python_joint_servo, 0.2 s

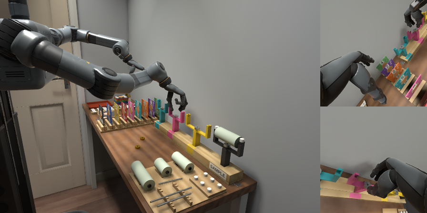R joints 58 23 -61 75 25 -78 69, 695 -38 162, -1 -8 -100, 99 -16 0, 26, tips 16 25 124, 25 68 124, 6 68 124, -13 40 67. L joints 61 94 -68 106 -99 44 -152, 560 290 253, 0 0 -100, -99 12 0, 96, tips 17 13 122, 29 -106 123, 6 -107 125, -18 -107 121. Torso joints 735. Base. Camera 325 -980 476, 28 92 -29, 96 -28 2
right.servo_j([1.010, 0.402, -1.060, 1.301, 0.435, -1.355, 1.202])
right.gripper.move(0.026)
right.move_thumb(0.016, 0.025, 0.124)
right.move_index(0.025, 0.068, 0.124)
right.move_middle(0.006, 0.068, 0.124)
right.move_ring(-0.013, 0.040, 0.067)
left.servo_j([1.065, 1.641, -1.180, 1.856, -1.729, 0.765, -2.656])
left.gripper.move(0.096)
left.move_thumb(0.017, 0.013, 0.122)
left.move_index(0.029, -0.106, 0.123)
left.move_middle(0.006, -0.107, 0.125)
left.move_ring(-0.018, -0.107, 0.121)
torso.move(0.735)
base.move(0.000, 0.000, 0.000)

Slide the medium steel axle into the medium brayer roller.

right.servo_j([1.009, 0.405, -1.058, 1.308, 0.436, -1.359, 1.202])
right.move_thumb(0.017, 0.026, 0.124)
right.move_index(0.026, 0.069, 0.124)
right.move_middle(0.006, 0.069, 0.124)
right.move_ring(-0.013, 0.040, 0.066)
